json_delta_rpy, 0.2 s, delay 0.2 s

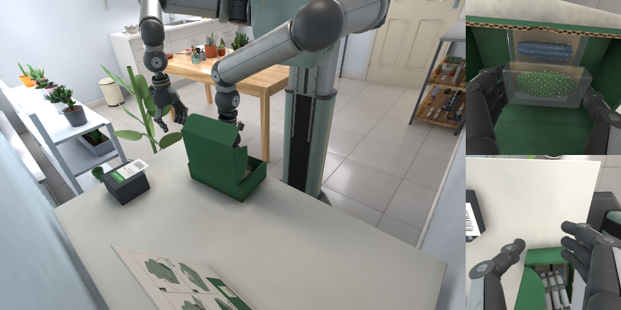R 510 -246 966, -1 0 -100, -100 -6 1, 51, tips 0 -36 145, 23 33 147, 0 33 146, -23 33 146. L 485 -1 863, 16 1 -99, -7 100 0, 101, tips 0 63 145, 23 -56 147, 0 -56 146, -23 -57 147. Base. Camera 949 490 1386, -58 -57 -58, -66 75 -9

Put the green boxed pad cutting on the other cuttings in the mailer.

{"left": {"position": {"x": -0.5, "y": -0.6, "z": -4.6}, "grip": 0.68}}
